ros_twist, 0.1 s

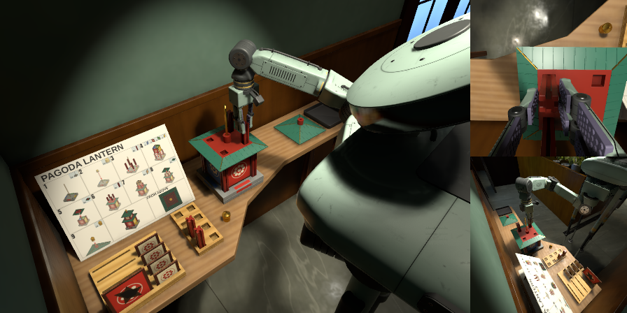R 686 -190 269, 0 0 -100, 12 99 0, 27. Base. Camera 56 422 889, 56 -50 -66, -69 -73 -4

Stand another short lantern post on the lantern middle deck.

twist: {linear: {x: 0.000, y: 0.000, z: 0.000}, angular: {x: 0.00, y: 0.00, z: 0.00}}
gripper: {position: 0.035}
cmd_vel: {linear: {x: 0.000, y: 0.000}, angular: {z: 0.00}}
